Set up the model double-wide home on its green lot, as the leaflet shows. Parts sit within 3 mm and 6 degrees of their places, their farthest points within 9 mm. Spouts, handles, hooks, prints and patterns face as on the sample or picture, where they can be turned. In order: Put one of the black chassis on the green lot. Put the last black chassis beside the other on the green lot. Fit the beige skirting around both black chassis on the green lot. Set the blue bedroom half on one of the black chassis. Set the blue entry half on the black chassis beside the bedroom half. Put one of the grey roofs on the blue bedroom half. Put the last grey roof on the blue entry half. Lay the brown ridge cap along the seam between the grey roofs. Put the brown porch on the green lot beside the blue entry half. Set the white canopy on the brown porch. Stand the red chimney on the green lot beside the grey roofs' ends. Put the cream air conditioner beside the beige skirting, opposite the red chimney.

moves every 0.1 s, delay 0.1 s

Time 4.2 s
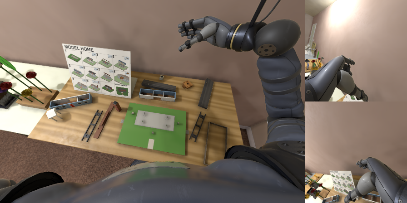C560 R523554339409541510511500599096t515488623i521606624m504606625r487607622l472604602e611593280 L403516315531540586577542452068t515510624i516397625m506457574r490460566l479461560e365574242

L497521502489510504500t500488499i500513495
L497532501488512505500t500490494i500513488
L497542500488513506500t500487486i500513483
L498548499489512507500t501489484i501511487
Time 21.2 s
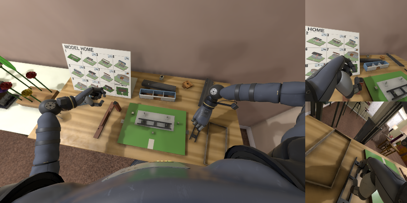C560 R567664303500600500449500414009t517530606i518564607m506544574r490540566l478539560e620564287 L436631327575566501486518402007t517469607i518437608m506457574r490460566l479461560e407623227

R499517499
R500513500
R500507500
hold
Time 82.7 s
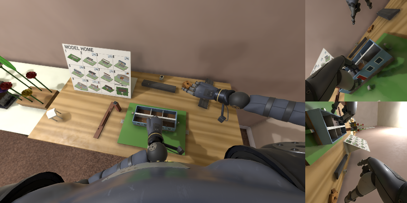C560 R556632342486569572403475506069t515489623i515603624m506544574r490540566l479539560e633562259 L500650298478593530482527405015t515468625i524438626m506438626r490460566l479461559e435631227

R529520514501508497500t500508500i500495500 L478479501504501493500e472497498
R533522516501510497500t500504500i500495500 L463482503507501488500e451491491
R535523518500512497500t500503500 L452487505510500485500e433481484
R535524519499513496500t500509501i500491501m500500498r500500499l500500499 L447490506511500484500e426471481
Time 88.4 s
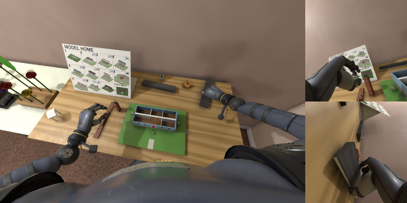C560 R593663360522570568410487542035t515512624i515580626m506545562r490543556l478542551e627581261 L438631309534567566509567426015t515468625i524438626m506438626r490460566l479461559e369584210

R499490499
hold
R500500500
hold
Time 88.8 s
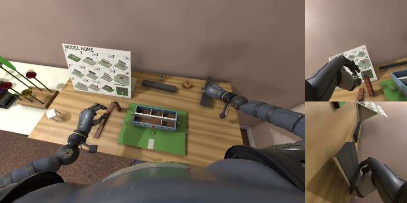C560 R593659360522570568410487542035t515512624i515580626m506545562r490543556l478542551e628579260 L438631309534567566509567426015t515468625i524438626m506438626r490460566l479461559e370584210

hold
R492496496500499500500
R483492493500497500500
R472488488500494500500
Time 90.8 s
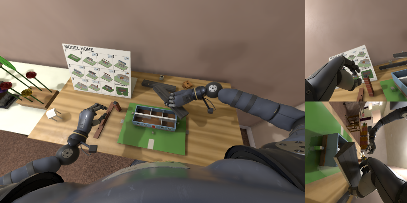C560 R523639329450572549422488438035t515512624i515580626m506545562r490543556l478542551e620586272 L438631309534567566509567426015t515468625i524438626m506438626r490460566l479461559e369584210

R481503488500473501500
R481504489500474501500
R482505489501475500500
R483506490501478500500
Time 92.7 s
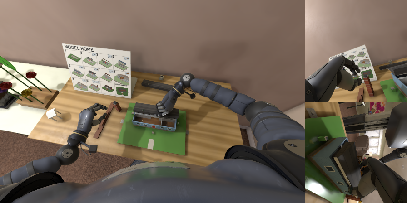C560 R505644318429570505482489402035t514513624i515580626m506545562r490543556l478542551e599597290 L438631309534567566509567426015t515468625i524438626m506438626r490460566l479461559e369584210

R500509500
R500507501
R500504500
hold
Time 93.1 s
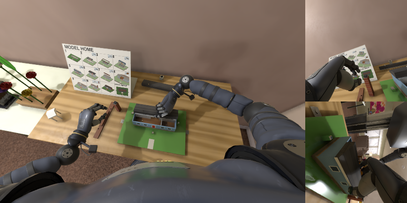C560 R505647318429570505482488402035t514513624i515580626m506545562r490543556l478542551e598598290 L438631309534567566509567426015t515468625i524438626m506438626r490460566l479461559e369584210

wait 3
Rt500509499i501491499
Rt501500500i500500501
Rt500499500i500502500
Rt500498500i500503500
Rt500497500i500503499
Rt500494500i500506500m500499503r500499502l500499501
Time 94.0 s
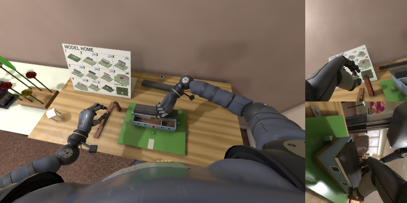C560 R505648318429570505482488402039t514510624i514583626m506545562r490543556l478542551e598599290 L438631309534567566509567426015t515468625i524438626m506438626r490460566l479461559e369584210

Rt501495500m500499507r500497503l500500503
Rt501497500m500499509r500498506l500499504
Ri501501500r500499504
Rm500500505l501498505
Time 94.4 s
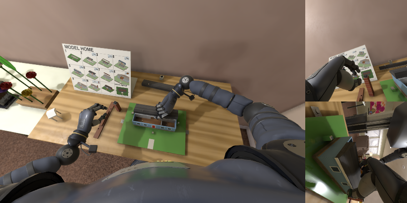C560 R505648318429570505482489402046t515505624i514588626m506543570r490540560l478541554e598599290 L438631309534567566509567426015t515468625i524438626m506438626r490460566l479461559e370584210

Rr500500502l501498503
Rt500501500r500500502l501499503
Rr500500502
Rr500500502
Rr500500502l500500501
R500496500r500500502
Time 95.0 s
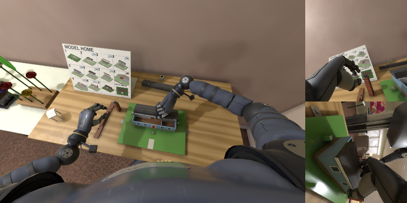C560 R505647318429570505482489402045t515505624i515588626m506543574r490540564l479539559e598599290 L438631309534567566509567426015t515468625i524438626m506438626r490460566l479461559e369584210

R500488500
R500481502500498500500t500498500i500502500
R500477504500494498500
R499479511502489496500
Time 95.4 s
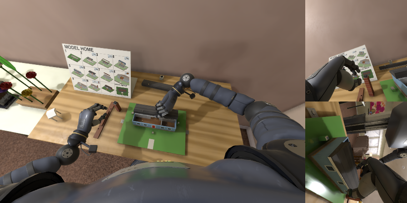C560 R505643318429570504483489402046t515505624i515589626m506543574r490540566l478539560e598597291 L438631309534567566509567426015t515468625i524438626m506438626r490460566l479461559e369584210

R499485521505482495500
R499491527509476493500
R499494529513472492500
R499496528515470491500
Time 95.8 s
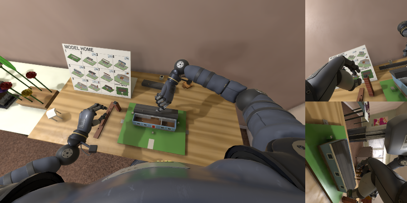C560 R505636326435575492509497400048t515504624i515590626m506543574r490540566l478539560e588591302 L438631309534567566509567426015t515468625i524438626m506438626r490460566l479461559e369584210

R499498525517470491500e466473527
R500500522519471491500e473469523
R501502521520472491500e479467519
R501503520521472492500e483473514
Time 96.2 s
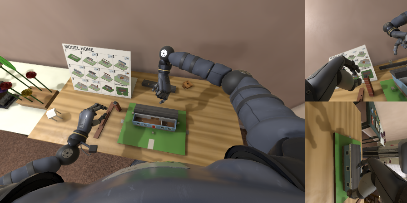C560 R506635337451586486552517416048t515504624i515590626m506543574r490540566l478539560e574580315 L438631309534567566509567426015t515468625i524438626m506438626r490460566l479461559e370584210

R501504519521472492500e486481509
R501505518520471493500
R501506518520471494500
R501507518520471496500
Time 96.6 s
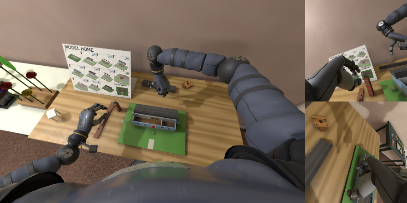C560 R507638346465594496584529454048t515504624i515590626m506543574r490540566l478539560e567571319 L438632309534567566509567426015t515468625i524438626m506438626r490460566l479461559e370584210

R502508519519471497500
R503508520518470499500
R503509520517469500500
R503509520516468501500
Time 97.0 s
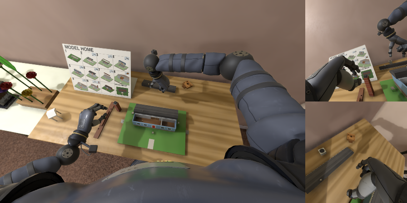C560 R508641355468594509595531506048t515504624i515590626m506543574r490540566l478539560e569567320 L438632309534567566509567426015t515468625i524438626m506438626r490460566l479461559e370584210

R503510521514467502500
R505511522511467504500
R505512523508467505500
R505512523506468505500
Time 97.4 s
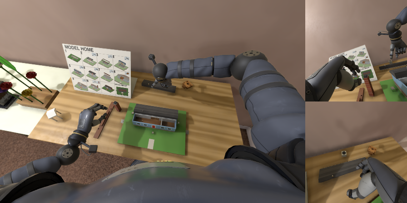C560 R509646365460591510577528557048t515504624i515590626m506543574r490540566l478539560e578566318 L438632309534567566509567426015t515468625i524438626m506438626r490460566l479461559e370584210

R506513523504471506500
R505513520501476506500
R504513517500480505500
R503512514500485504500
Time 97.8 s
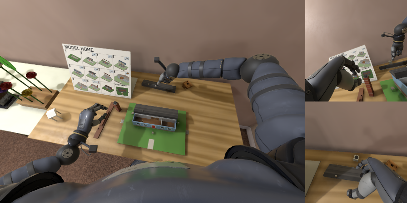C560 R510651373452587495543528586048t515504624i515590626m506543574r490540566l478539560e584567315 L438632309534567566509567426015t515468625i524438626m506438626r490460566l479461559e369584210

R502511510500491503500
R501507506500495502500
R501503503
hold
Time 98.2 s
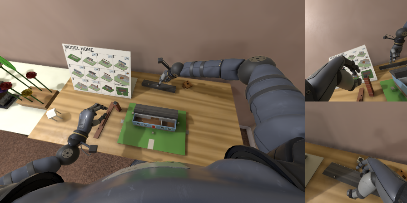C560 R511656378449585487526530592048t515504624i515590626m506543574r490540566l478539560e583569315 L438632309534567566509567426015t515468625i524438626m506438626r490460566l479461559e370584210

hold
hold
hold
R500508500
R500516500
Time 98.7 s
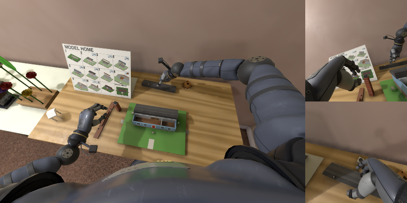C560 R511656378449585487526530592048t515504624i515590626m506543574r490540566l478539560e583569315 L438632309534567566509567426015t515468625i524438626m506438626r490460566l479461559e370584210

R500518500
R500515500
R500508500
hold
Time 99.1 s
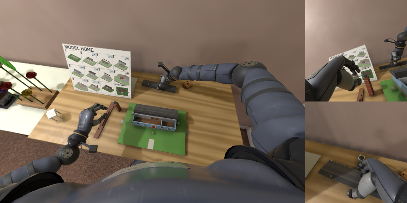C560 R511663378449585487526530592048t515504624i515589626m506543574r490540566l478539560e580573315 L438632309534567566509567426015t515468625i524438626m506438626r490460566l479461559e370584210

hold
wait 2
Rt500505500i499498499
Ri499497499
Rt500505500i499495500
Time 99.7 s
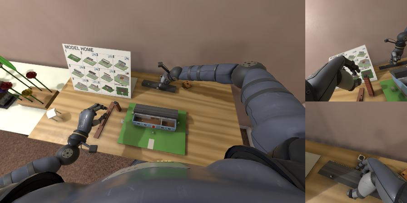C560 R511663378449585487526529592047t515504624i516589626m506543574r490540566l478539560e580574315 L438632309534567566509567426015t515468625i524438626m506438626r490460566l479461559e370584210

R500501498500500500500t500505500i500493500
Rt500504500
Rt500504500i500499500
Ri500496500
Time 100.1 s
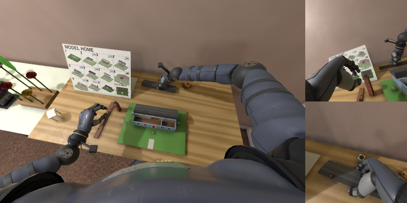C560 R511663378449585487526529592039t515510624i515584625m506543574r490540566l478539560e581574315 L438632309534567566509567426015t515468625i524438626m506438626r490460566l479461559e370584210

Rt501510500i501489500m500500498r500500498l501500498
Rt501516499i501483499m500500497r500500497
Rt501518498i501483498m500500497l501500497
Rt501519498i501483498m500500497r500500497
Rt501519498m500500497r500500497l501500497
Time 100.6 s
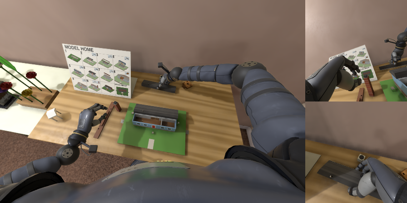C560 R511663378449585487526529592037t515511624i515581625m506544571r490540563l479539557e581574315 L438632309534567566509567426015t515468625i524438626m506438626r490460566l479461559e370584210

Rm500500497
Rm500500497r500500497l500500498
Rm500500497l500500498
R500499500
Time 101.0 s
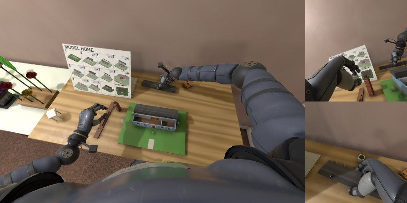C560 R511663378449585487526529592036t515511624i515581625m506544567r490540560l479539555e581574315 L438632309534567566509567426015t515468625i524438626m506438626r490460566l479461559e370584210

R500495500m500500497r500501498l500501498
R500489501
R500485501
R500485499i502482498m500501499r499501499l500501499
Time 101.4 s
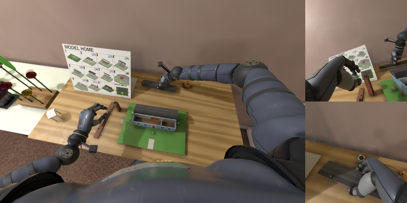C560 R511661378449585487526529592036t514511624i515582625m506544564r490541558l479540552e581572315 L438632309534567566509567426015t515468625i524438626m506438626r490460566l479461559e370584210

R500490500
hold
Rt502518498r500501499l500501499
hold
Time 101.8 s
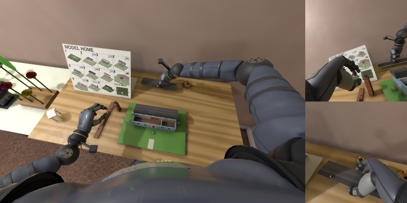C560 R511657378449585487526529592036t514511624i516582626m506545563r490542557l478541551e583570315 L438632309534567566509567426015t515468625i524438626m506438626r490460566l479461559e370584210

R500499499
R501494495500503500500
R502490491500507500500
R502486487499511500500
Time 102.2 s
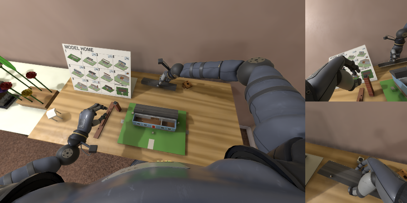C560 R511656377449585488528529591036t515511624i516582626m506545563r490542556l478542551e584570315 L438632309534567566509567426015t515468625i524438626m506438626r490460566l479461559e370584210

R502484484499515500500
R500480480499520500500
R499478476499524501500
R498475471499529501500
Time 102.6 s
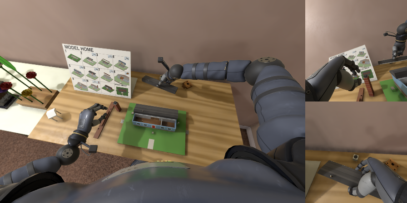C560 R512649371448585499548530582036t515512624i516582626m506545563r490542556l478542551e588568313 L438632309534567566509567426015t515468625i524438626m506438626r490460566l479461559e369584210

R497474467499532501500
R495476466499534501500
R495479465499534500500
R494482465499534500500
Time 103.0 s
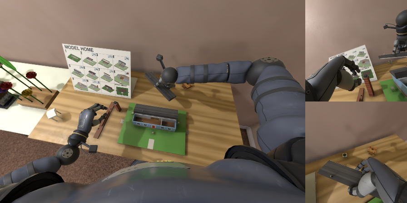C560 R511638358451584523580532551036t515512624i516582626m506545563r490542556l478542551e587569314 L438632309534567566509567426015t515468625i524438626m506438626r490460566l479461559e369584210

R493485466499534501500e472508508
R493487467499534501500e468501510
R493489467499535501500e465489513
R492491467499535501500e465485512
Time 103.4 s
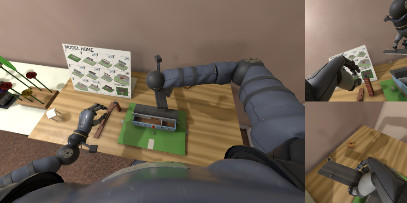C560 R509631344468584544594533505036t515512624i516582626m506545563r490542556l478542551e576571317 L438632309534567566509567426015t515468625i524438626m506438626r490460566l479461559e370584210

R493493468500534501500e467483510
R493494469500534501500e469482508
R493496470499535501500e471482506
R492498470499535501500e473483504
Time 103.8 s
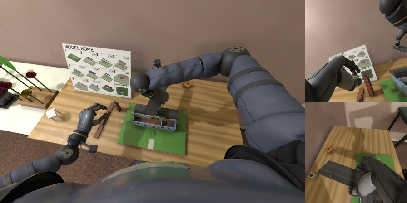C560 R507627331493583556583536458036t515512624i516582626m506545563r490542556l478542551e562563322 L438631309534567566509567426015t515468625i524438626m506438626r490460566l479461559e370584210

R492499471500535501500e477483503
R492500471500535501500e484493501
R492502471500535501500
R493505472500534501500
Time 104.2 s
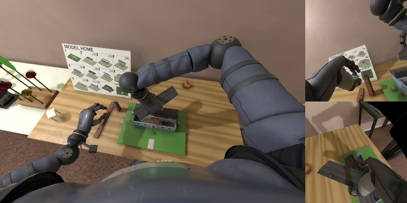C560 R505626318522582553550537422036t515512624i516582626m506545563r490542556l478542551e552558323 L438631309534567566509567426015t515468625i524438626m506438626r490460566l479461559e370584210

R494508474500533500500
R494510477501530500500
R494514480501526500500
R494519484501521501500
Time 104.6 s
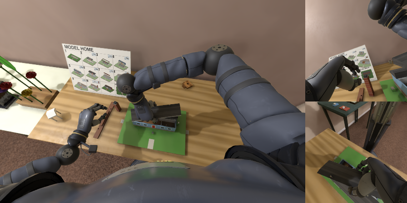C560 R502630306544582537506538408036t515512624i516582626m506545563r490542556l478542551e551564322 L438631309534567566509567426015t515468625i524438626m506438626r490460566l479461559e369584210

R494523489500516501500t503518498i501482498r500501500
R496521496500509500500e500518495
R497517501500503500500e499516495
R498509501
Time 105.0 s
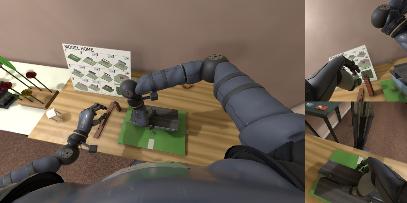C560 R500639301552582525483539409036t516512624i515582626m506545563r490543556l478542551e551572320 L438631309534567566509567426015t515468625i524438626m506438626r490460566l479461559e369584210

hold
hold
hold
Rt500518498
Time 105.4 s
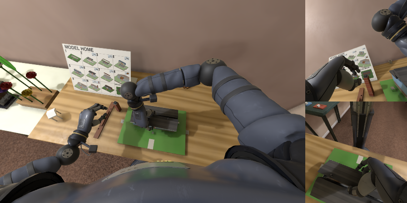C560 R500641301552582525483538409036t516512624i515582626m506545563r490543556l478542551e551574319 L438632309534567566509567426015t515468625i524438626m506438626r490460566l479461559e370584210

hold
hold
R501501503499499500500
R502503506499498500500
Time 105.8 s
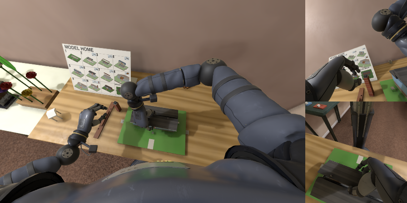C560 R500641301551582525483538409036t516512624i515582626m506545563r490543556l478542551e551574319 L438632309534567566509567426015t515468625i524438626m506438626r490460566l479461559e370584210

R502505505499498500500
R502506502499498500500
R501507501
R500506500
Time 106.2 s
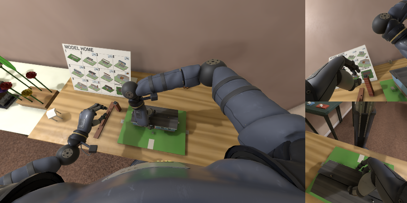C560 R501644303551582525486537408036t516512624i515582626m506545563r490543556l478542551e551575319 L438632309534567566509567426015t515468625i524438626m506438626r490460566l479461559e370584210

hold
R500502500
Rt498518498
hold
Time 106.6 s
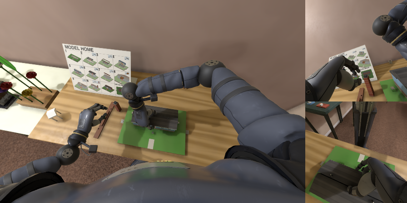C560 R500645303551582526486537408036t517512625i515582626m506545563r490543556l478542551e551576319 L438632309534567566509567426015t515468625i524438626m506438626r490460566l479461559e370584210

hold
Rt499509499i501491499
R501502501t501500500i500501500
Rt500499500i500502500
Rt500497500i500503500
Rt499496500i500503500
Rt499495500i500504500m500499503r500499502l500499501
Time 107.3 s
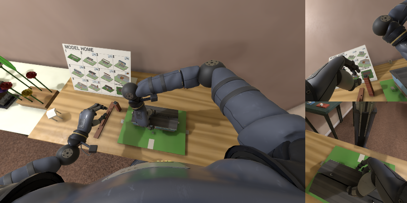C560 R500645303551582525486537408040t518510625i515584626m506545563r490543556l478542551e551576319 L438632309534567566509567426015t515468625i524438626m506438626r490460566l479461559e370584210

Rt498496500m500500506r500500504l501497503
Rt497497500m500500506r500499504l501498505
Rt498500500m500500506r500497504
Rm500499505r500498504l500500502
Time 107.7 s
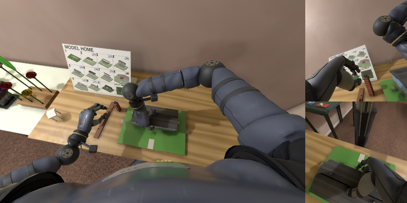C560 R501645303551582525486537408046t516505625i515588626m506544568r490542559l479539554e551576319 L438632309534567566509567426015t515468625i524438626m506438626r490460566l479461559e370584210

Rm500499504r500499505l500501503
hold
Rl500500502
R500496500r500500501l500500501
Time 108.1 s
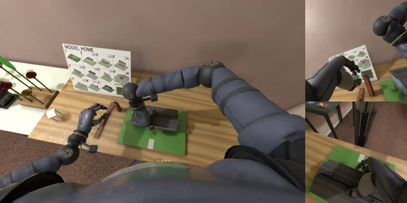C560 R501645303551582525486537408046t515505625i515588626m506543573r490540565l478540557e551576319 L438632309534567566509567426015t515468625i524438626m506438626r490460566l479461559e370584210

R500489500
R500487495l501500501
R499490486
R498497483
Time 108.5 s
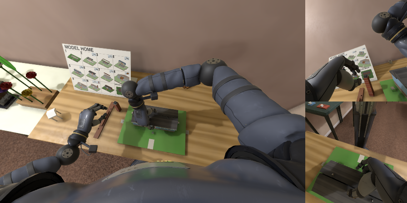C560 R500642302551582525486537408045t515505625i515588626m506543574r490540566l478540559e552574319 L438632309534567566509567426015t515468625i524438626m506438626r490460566l479461559e370584210

R498506487l500499501
R499510493
R500508498
R500506500
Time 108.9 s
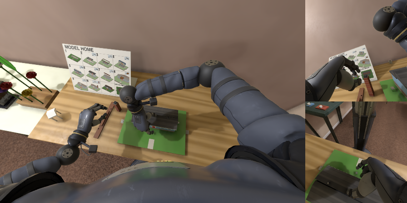C560 R500643297551582525486537408045t515505625i515588626m506543574r490540566l479539560e550576319 L438632309534567566509567426015t515468625i524438626m506438626r490460566l479461559e370584210

R500504501
R500503501
R500502500
R500503500
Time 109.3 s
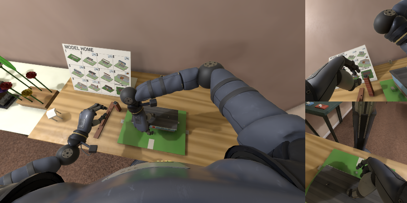C560 R500645297551582525486537408046t515505625i515588626m506543574r490540566l479539560e550577318 L438632309534567566509567426015t515468625i524438626m506438626r490460566l479461559e370584210

R500503501
R500503501
R500504501
Rt498503500
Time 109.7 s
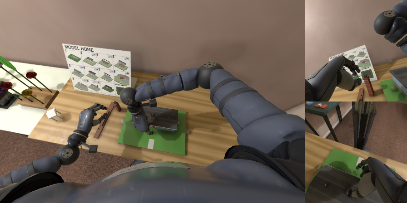C560 R499646297551582526486537408047t517504624i515588626m506543574r490540566l479539560e550577318 L438632309534567566509567426015t515468625i524438626m506438626r490460566l479461559e370584210

R501503501t497504500
Rt496505500
Rt496506500
Rt495506500
Rt495507500
Rt494507500
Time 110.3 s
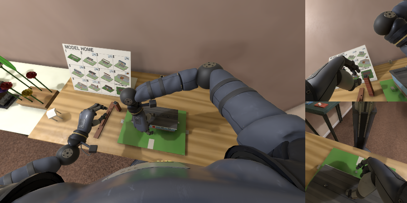C560 R499646298551582526486538409048t517503624i515588626m506543574r490540566l479539560e549577318 L438632309534567566509567427015t515468625i524438626m506438626r490460566l479461559e370584210

Rt494508500
hold
Rt493509500
hold
R500500498499500500500t493510500
R499496493500500500500
R498497487t493509500
